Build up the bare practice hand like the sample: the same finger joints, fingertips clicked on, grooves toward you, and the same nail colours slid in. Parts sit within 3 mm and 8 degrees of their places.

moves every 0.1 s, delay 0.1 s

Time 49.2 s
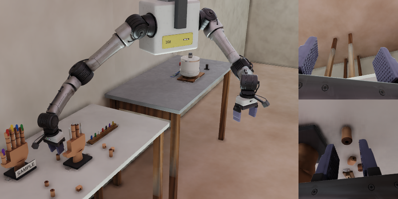C523 R389723621510598518413500549036e413641679 L616680626500600500415500448094e630644706

hold
hold
R500507500
R500514500500500500464
R501516500
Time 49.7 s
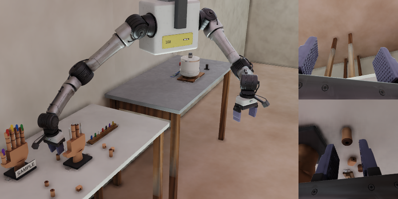C523 R388725621510598518413500549036e415643678 L616680626500600500415500448094e630644706

R501512500
R499507500
hold
hold
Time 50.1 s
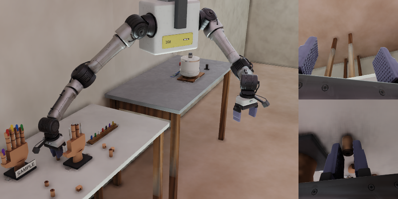C523 R388729621510598518413500549018e417644676 L616680626500600500415500448094e630644706

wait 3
R500494501
R501484501
R500468499
R501455497
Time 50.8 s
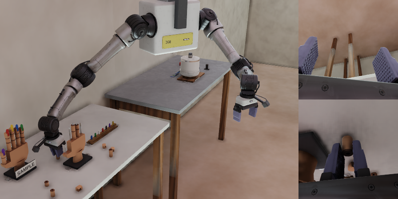C523 R389725621510598518413500549018e413641680 L616680626500600500415500448094e630644706

R503447496
R505445494
R508445490e483475506
R512446486e487477500
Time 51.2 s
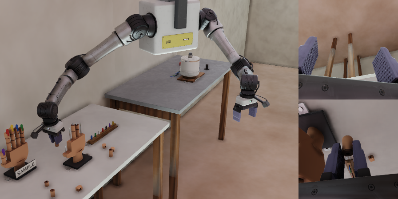C523 R390703619510598518413500549018e405632686 L616680626500600500415500448094e630644706

R518449480e492481492
R523457475e497485484
R526471471500500500500
R527486470
